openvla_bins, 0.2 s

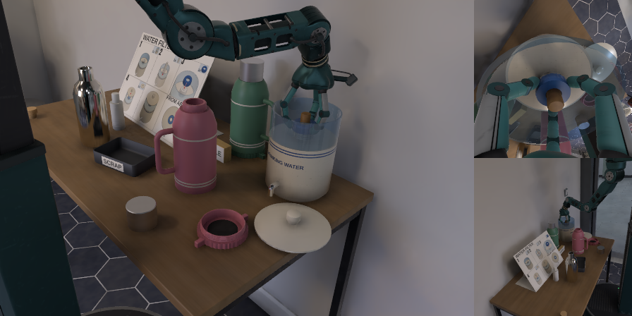R 168 -84 970, -11 92 38, -52 28 -81, 52, tips 0 -34 151, 30 17 152, -30 17 152. Base. Camera 571, 4 -87 -48

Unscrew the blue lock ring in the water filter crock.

128 128 128 131 54 86 64 128 129 128 127 127 128 129 128 128 128 128 128
